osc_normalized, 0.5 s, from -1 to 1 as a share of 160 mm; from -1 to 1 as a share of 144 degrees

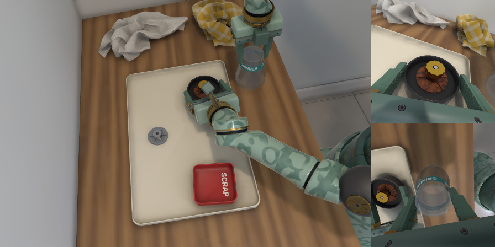R 437 -145 122, 0 0 -100, -96 -27 0, 57. L 564 -99 34, 35 -86 -38, -93 -38 0, 94. Base. Camera 507 467 766, 12 -52 -84, -99 -7 -9

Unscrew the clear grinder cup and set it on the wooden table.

[-0.021, -0.006, -0.147, 0.000, 0.000, -0.041, 0.14, 0.000, 0.000, 0.000, 0.000, 0.000, 0.000, -0.51, 0.000, 0.000, 0.000]
